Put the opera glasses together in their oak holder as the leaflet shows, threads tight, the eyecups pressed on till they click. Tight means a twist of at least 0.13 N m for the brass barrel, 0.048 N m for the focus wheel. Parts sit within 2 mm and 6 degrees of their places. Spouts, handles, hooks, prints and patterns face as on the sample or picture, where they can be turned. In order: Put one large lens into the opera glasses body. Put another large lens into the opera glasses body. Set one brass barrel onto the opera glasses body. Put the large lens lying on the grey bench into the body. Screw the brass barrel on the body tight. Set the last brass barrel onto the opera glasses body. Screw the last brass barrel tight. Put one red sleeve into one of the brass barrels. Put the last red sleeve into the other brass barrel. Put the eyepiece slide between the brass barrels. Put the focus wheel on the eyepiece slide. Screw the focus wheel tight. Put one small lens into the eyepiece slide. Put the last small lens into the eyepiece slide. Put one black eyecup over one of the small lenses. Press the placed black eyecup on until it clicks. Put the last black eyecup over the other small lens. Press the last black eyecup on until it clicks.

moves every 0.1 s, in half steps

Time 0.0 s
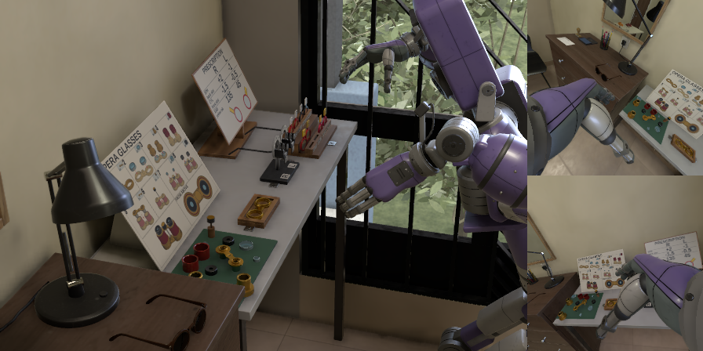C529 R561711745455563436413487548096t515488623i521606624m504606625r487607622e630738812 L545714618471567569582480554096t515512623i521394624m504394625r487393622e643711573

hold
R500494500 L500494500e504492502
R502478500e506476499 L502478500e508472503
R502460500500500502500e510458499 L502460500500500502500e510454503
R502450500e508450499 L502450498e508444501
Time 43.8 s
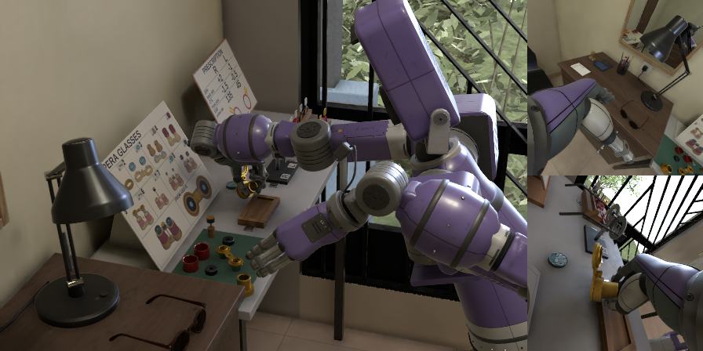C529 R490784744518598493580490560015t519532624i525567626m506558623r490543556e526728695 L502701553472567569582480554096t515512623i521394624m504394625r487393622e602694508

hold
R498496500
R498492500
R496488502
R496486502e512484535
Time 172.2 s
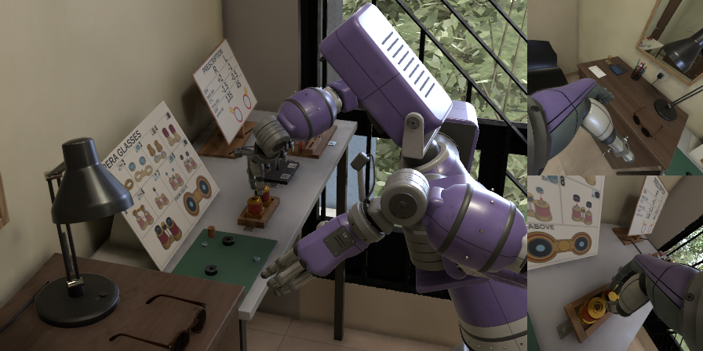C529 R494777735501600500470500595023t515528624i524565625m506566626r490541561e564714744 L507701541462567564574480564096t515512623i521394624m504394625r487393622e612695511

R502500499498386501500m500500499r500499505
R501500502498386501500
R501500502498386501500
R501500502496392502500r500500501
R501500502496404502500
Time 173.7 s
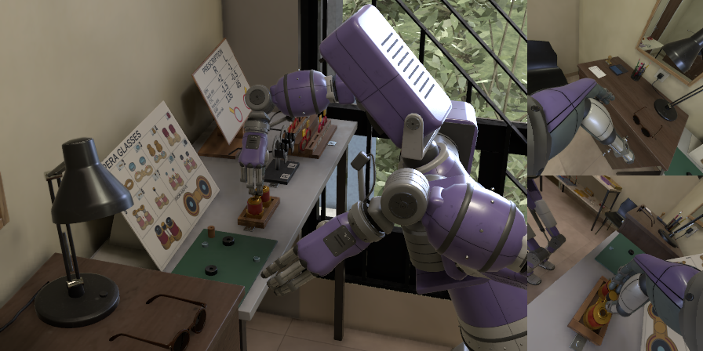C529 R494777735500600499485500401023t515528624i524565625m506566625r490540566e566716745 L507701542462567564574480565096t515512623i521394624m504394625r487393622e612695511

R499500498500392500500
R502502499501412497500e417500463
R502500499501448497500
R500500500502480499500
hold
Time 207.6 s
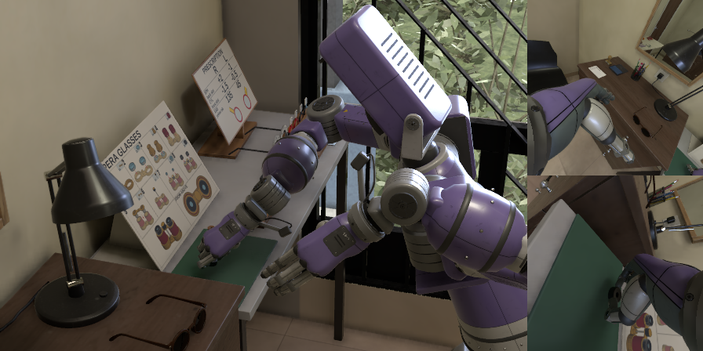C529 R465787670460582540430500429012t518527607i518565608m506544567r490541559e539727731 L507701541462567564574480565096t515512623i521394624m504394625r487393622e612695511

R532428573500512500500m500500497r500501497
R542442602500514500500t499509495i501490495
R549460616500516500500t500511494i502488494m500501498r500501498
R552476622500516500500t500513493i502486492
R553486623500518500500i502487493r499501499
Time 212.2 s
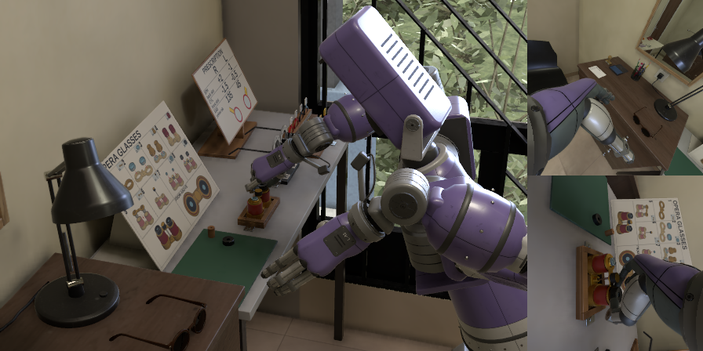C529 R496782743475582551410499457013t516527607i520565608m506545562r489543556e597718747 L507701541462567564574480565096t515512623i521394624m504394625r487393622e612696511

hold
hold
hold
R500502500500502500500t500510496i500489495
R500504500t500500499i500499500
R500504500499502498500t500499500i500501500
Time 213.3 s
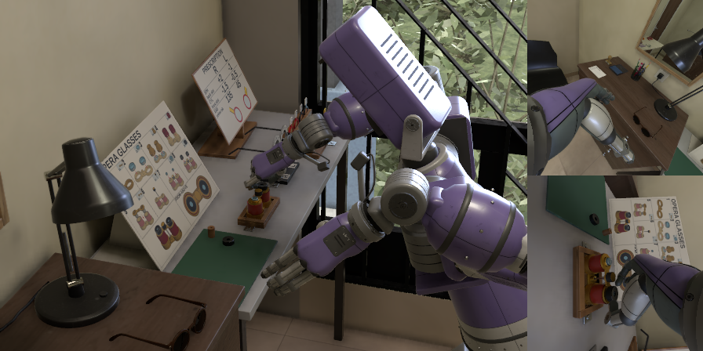C529 R496779743476582552409500458021t516522607i519570608m506545565r489542558e598718747 L507701541462567564574480565096t515512623i521394624m504394625r487393622e612696511

R502486504499498498500m500499508r500499505
Rm500499507r501499505
Rm500500505r501499505
Rt501500500r500499504
Rt501503500i500497500m500500502
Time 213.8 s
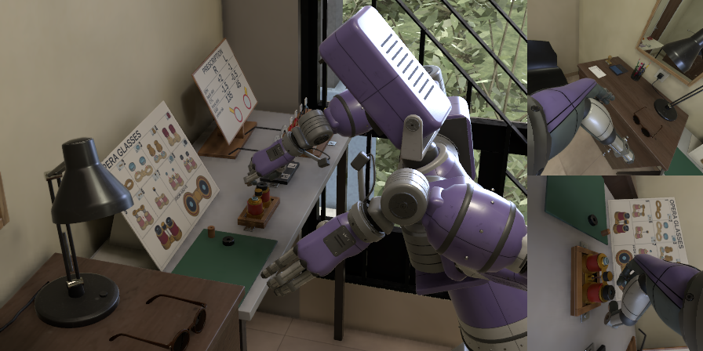C529 R496778743477583551409501458021t516522607i517572608m506543574r490541566e598717747 L507701541462567564574480565096t515512623i521394624m504394625r487393622e612696511

Rt502509500i501492500
Rt501512500i501488500
Ri501489500
Ri501495500
Rt500503500i500497500
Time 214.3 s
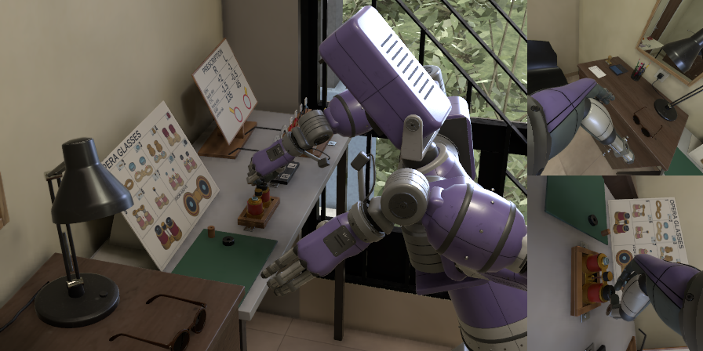C529 R496778743477583551409501458002t518535607i518559608m506543574r490540566e598717747 L507701541462567564574480565096t515512623i521394624m504394625r487393622e612696511

Rt500497498i501495497m500500499r500500499
Rt500496500i500499500m500501500r501500500
Rt500502500
Rt501506498i501496498m500500499r500500499
Rt500501500i500501500m499500500r500500501
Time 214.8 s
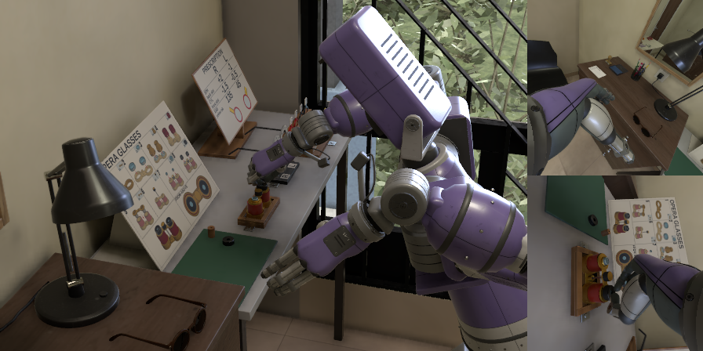C529 R496778743477583551409501458000t518537605i519555606m506544574r490540565e598717747 L507701541462567564574480565096t515512623i521394624m504394625r487393622e612696511

Rt500501499i500499499
Rt499500501i499503502m500500501r500500501
R499504498501500502500
R499508498
R499512498
R498510501
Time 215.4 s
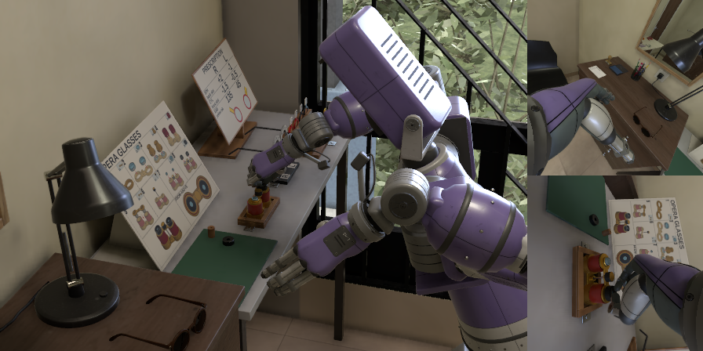C529 R496779743476582551410500457000t517537606i518557608m506544574r490540566e598718747 L507701541462567564574480565096t515512623i521394624m504394625r487393622e612696511

R501512502
R501514502
R503518501t501499501
R501522502
R501524502501500497500i500502502
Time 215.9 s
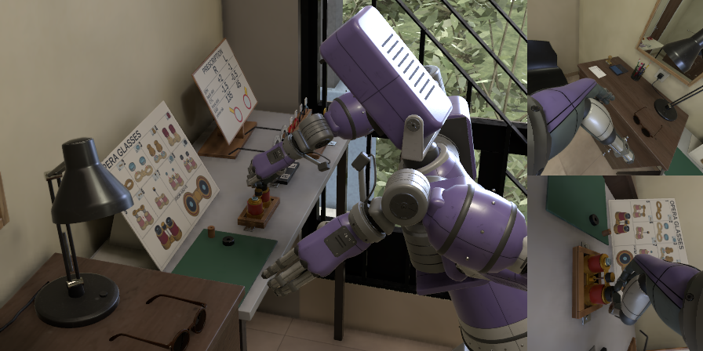C529 R496780743475582551410499457000t516537605i519557607m506544574r490540566e598718747 L508701541462567564574480564096t515512623i521394624m504394625r487393622e612696511

R502528504t502499502
R503532503t503499502
R503536503
R503540503t502502500i500499501m500500499r500500499
R497502503500500500500t502505499i500497500m500500497r500500497
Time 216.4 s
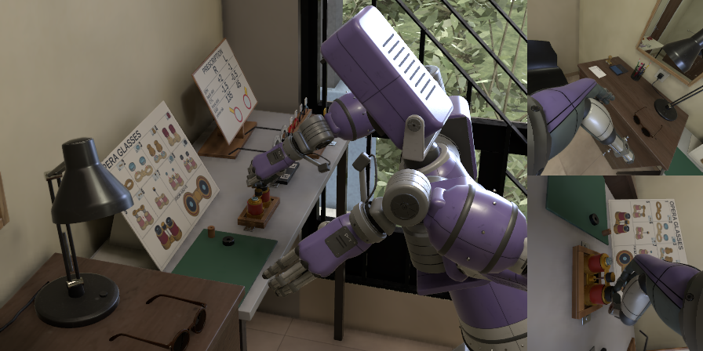C529 R495780743474581552410498457000t516536605i519556605m506544574r490540566e598718747 L508701541462567564574480564096t515512623i521394624m504394625r487393622e612696511

Rt503508497i501495499
Rt502506497m500500497r500500497
Rt501504498m500500497r500500497
R502502499i500497499m500500497r500500497
Rm500500497r500500497
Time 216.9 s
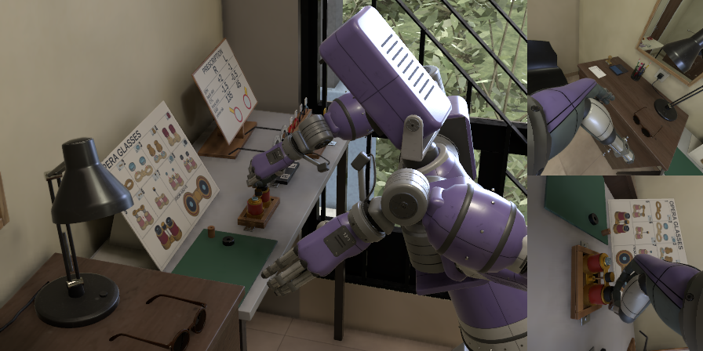C529 R495780743474582552410498457000t518542604i519553605m506544569r490540561e598718747 L508701541462567564574480565096t515512623i521394624m504394625r487393622e612696511

Rt499495503i499504503m500499500r500500499
R500496500t499490503i498510503m500500506r500500506
R499488498t499486503i497517503
R490480483500498500500t499482501i497523501
R479476459499494498500i498514500
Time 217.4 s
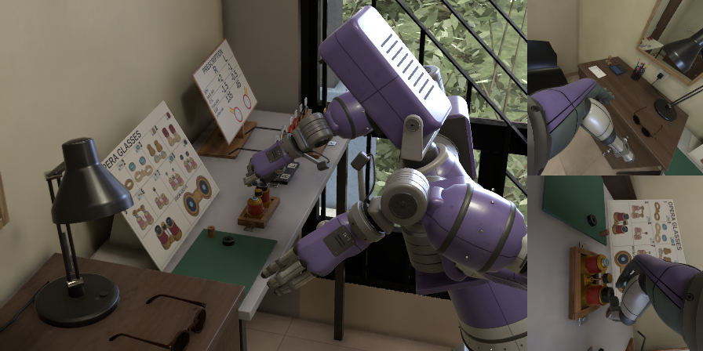C529 R494778742474582552410498457014t517527607i517569608m507544574r490540566e598718747 L507701542462567564574480565096t515512623i521394624m504394625r487393622e611696511

R465478430499492498500i499505500
R455486408499490498500i500499500
R449494398499488498500
R445502391499486498500
R450510396499488498500e403516490
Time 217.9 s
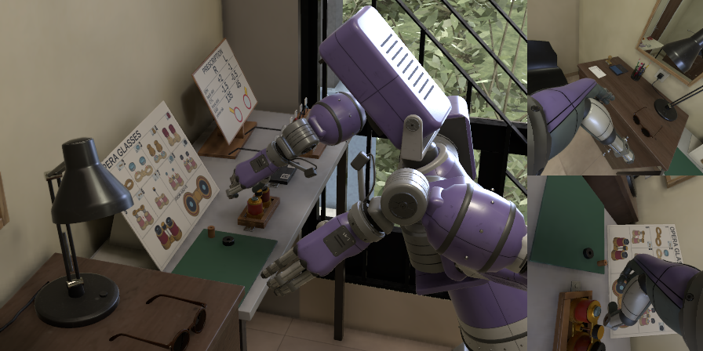C529 R483775720471582548414500449024t517520607i516574608m507544574r490540566e581720747 L507701541462567564574480565096t515512623i521394624m504394625r487393622e612696511

R449522394499488498500e401514486
R459534415499490498500
R469548437499492498500
R483548464
R492538484498498501500
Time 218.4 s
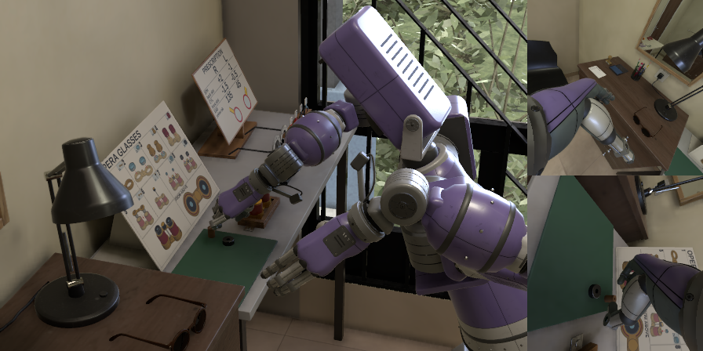C529 R474784700469583546418501442024t517520607i516574608m507544574r490540566e561726743 L507701541462567564574480565096t515512623i521394624m504394625r487393622e612696511

R500522496
R502510499
hold
hold
R498506501
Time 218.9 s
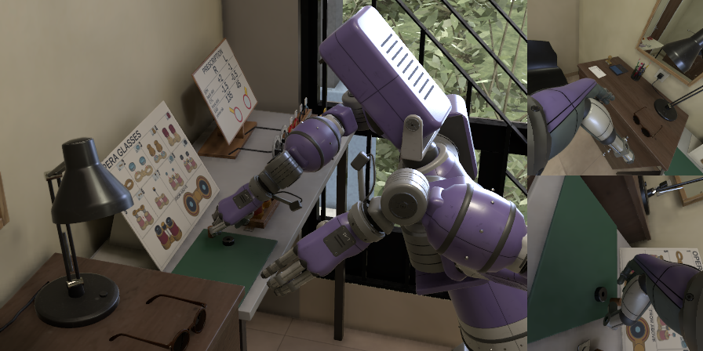C529 R474787700468583545418500442024t517520607i516574608m507544574r490540566e561727743 L507701541462567564574480565096t515512623i521394624m504394625r487393622e612696511

R498516501
R500528500
R500536500
R500532500
R500524500
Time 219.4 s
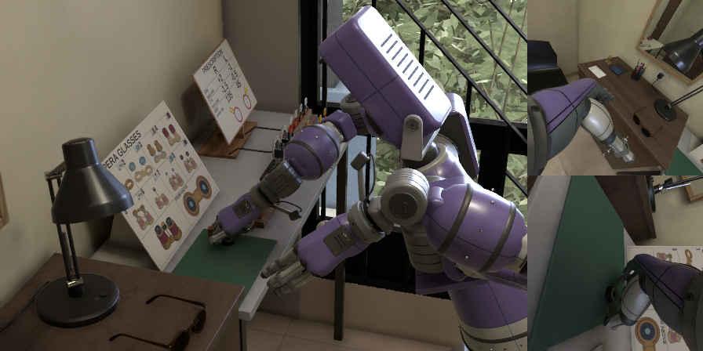C529 R473794700468583545418500442024t517520607i516574608m507544574r490540566e560730742 L507701541462567564574480564096t515512623i521394624m504394625r487393622e612696511

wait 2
R500500500
hold
Rt500503500i500497500
Rt501505500i501495500
Ri501495500
Rt500503500i500495500
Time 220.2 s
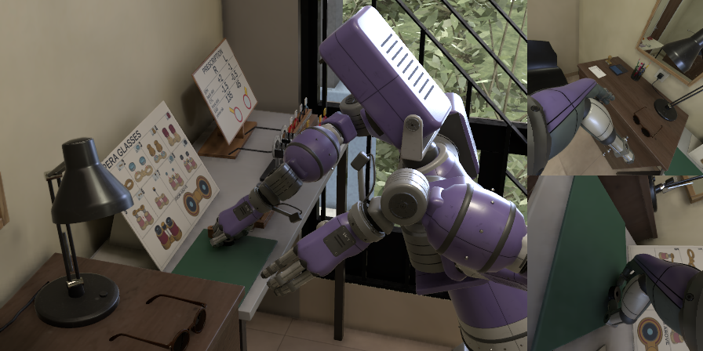C529 R473795700468583545418500442018t517524607i517570608m507544574r490540566e560731742 L507701541462567564574480565096t515512623i521394624m504394625r487393622e612696511

Rt500502500i501495500
Ri501495500
Rt500502500i500495500
Rt500502499i500497499
Rt500509497i501492496m500500497r500500497
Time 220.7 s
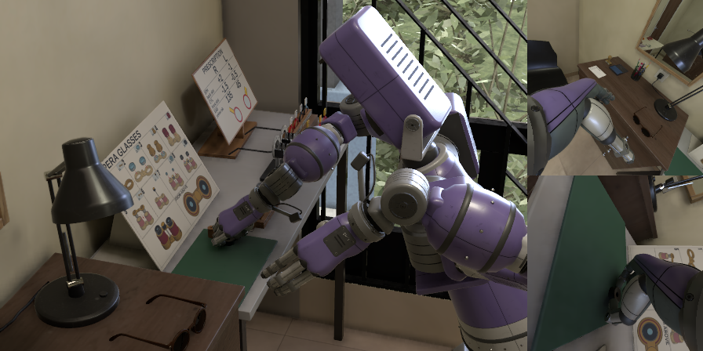C529 R473795700468583545418500442014t517526607i517565608m507544574r490540566e560731742 L507701541462567564574480565096t515512623i521394624m504394625r487393622e612696511

Rt501514494i502487493
R500498500t501514494i503486492m500500497r500500497
R500488500t501512495i502487494m500500497r500500497
R501474502t501510496i502489495m500500497r500500497
R504448505m500500497r500500497
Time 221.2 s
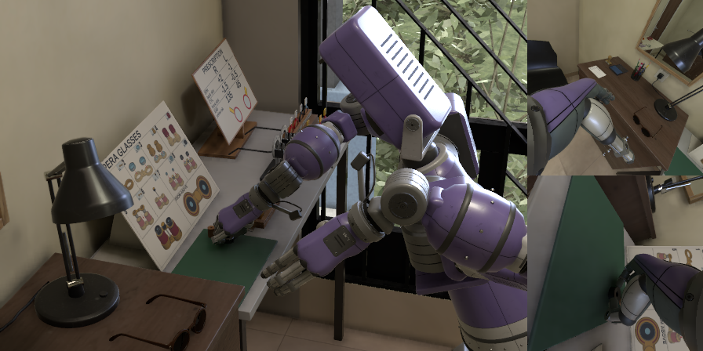C529 R474792700468583545419500442013t518527607i517565608m507544569r490541561e560730742 L507701541462567564574480565096t515512623i521394624m504394625r487393622e612696511

R509426514500502500500t500510496m500500497r500500497
R522414538500508500500e541456516
R536418565500512500500m500500497r500501497
R552444588500516500500
R560474602500518500500t500512494i503487493m500500497
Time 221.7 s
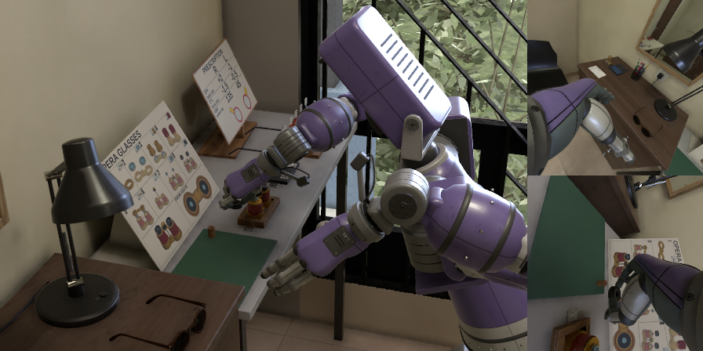C529 R481774712471583547414500448013t518527607i517565608m507544565r490541557e574721747 L507701541462567564574480564096t515512623i521394624m504394625r487393622e612696511

R554500594500516500500t500514493i503485492m500501498r500501499
R545516578500514500500t500510496i502488495m500501498
R526526547r500501499
R511526519502504499500
R504518505i502488494
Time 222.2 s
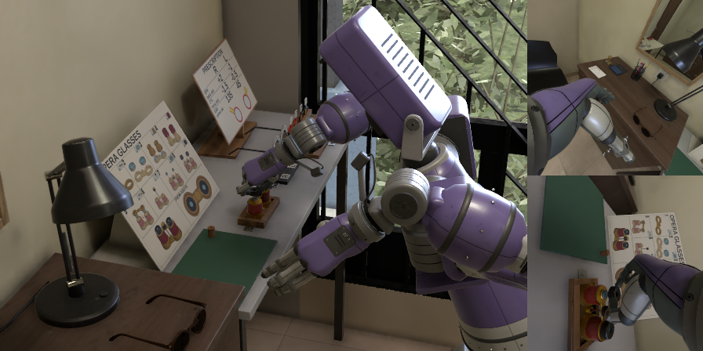C529 R490777728476583550410500457013t518527607i518565609m507545563r490543556e589719748 L507701541462567564574480564096t515512623i521394624m504394625r487393622e612696511

R500508500
hold
hold
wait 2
R499504498
R499508498
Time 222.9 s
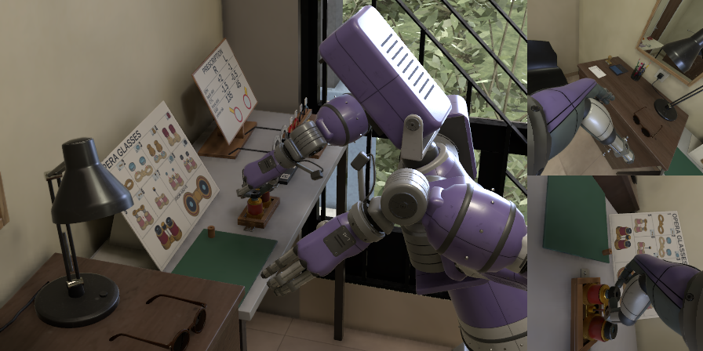C529 R490779728476583550410500457013t518527607i517565609m507545563r490543556e588719748 L507701541462567564574480565096t515512623i521394624m504394625r487393622e612696511

R500510500
R500510500
R500512500
R500512500
R500510500
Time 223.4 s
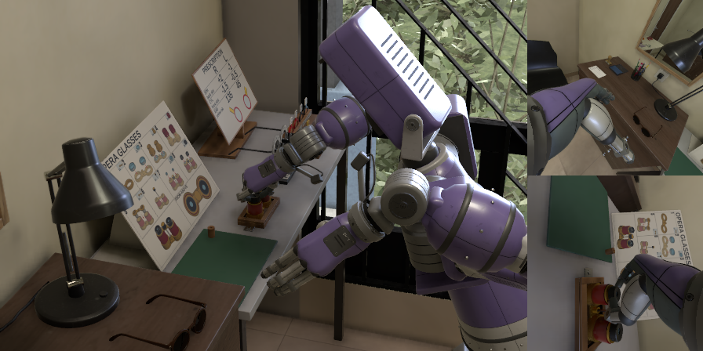C529 R490781728476583550410500457013t518527607i517565609m507545563r490543556e588720748 L507701541462567564574480565096t515512623i521394624m504394625r487393622e612696511

R500506500497500499500t499510496
Rt499511495i503487493
R500500500500500500500t500513494i503485491
Rt500514494i503484491
hold
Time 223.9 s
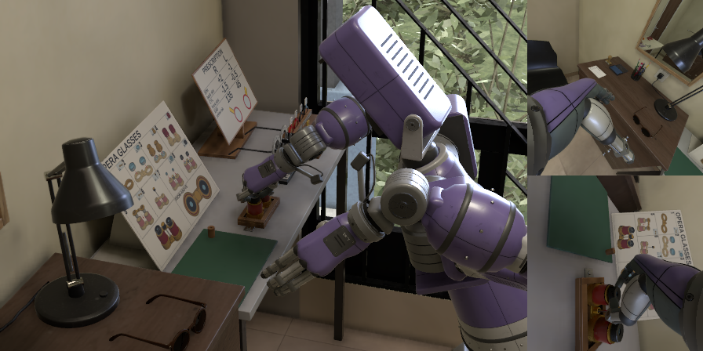C529 R490781728476583550410500457013t517527607i517565609m507545563r490543556e588720748 L507701541462567564574480565096t515512623i521394624m504394625r487393622e612696511

hold
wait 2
R500500500500502500500t500511495i502488493
Rt500504498i501496498
R500500500500504500500t500499500i500501500
R500498500t500498500i500501500
